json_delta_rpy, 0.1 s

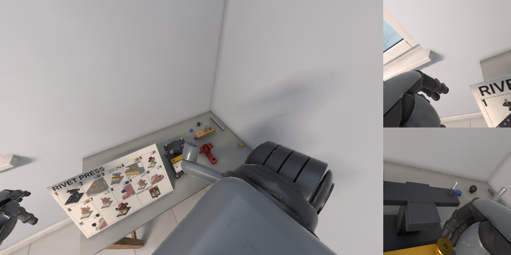R 446 -335 847, 15 11 -98, 59 -81 1, 24, tips 15 27 123, 26 69 124, 6 66 123, -13 41 62. L 556 267 1057, 1 -2 -100, -98 -18 0, 96, tips 17 13 122, 29 -106 123, 6 -107 125, -18 -107 121. Base. Head -44 47. Camera 106 -55 1547, 49 -48 -73, -70 -71 0

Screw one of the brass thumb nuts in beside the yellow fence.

{"right": {"position": {"x": 0.7, "y": 0.1, "z": 0.3}, "rotation": {"roll": 0.0, "pitch": 0.0, "yaw": 2.1}, "index": {"index_x": 0.1, "index_y": -1.9, "index_z": -0.5}}}
